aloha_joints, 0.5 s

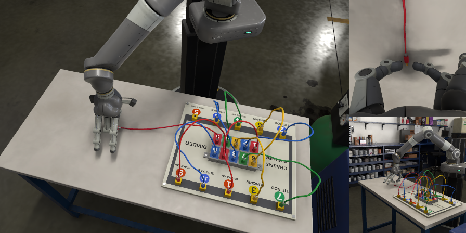R joints 36 52 -33 92 26 53 -80, 383 -514 45, 5 -1 -100, 93 -36 6, 22, tips 0 -24 158, 30 124 157, 0 22 160, -30 125 157. Torso joints 811. Base. Camera 986 -405 919, -55 12 -83, 22 98 0
[0.625, 0.906, -0.569, 1.613, 0.456, 0.924, -1.392, 0.15, 0.000, -0.024, 0.158, 0.030, 0.124, 0.157, 0.000, 0.022, 0.160, -0.030, 0.125, 0.157, 0.811, 0.000, 0.000, 0.000]

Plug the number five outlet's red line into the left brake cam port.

[0.670, 0.950, -0.503, 1.605, 0.467, 0.850, -1.499, 0.15, 0.000, -0.024, 0.157, 0.030, 0.124, 0.157, 0.000, 0.022, 0.160, -0.030, 0.124, 0.157, 0.811, 0.000, 0.000, 0.000]
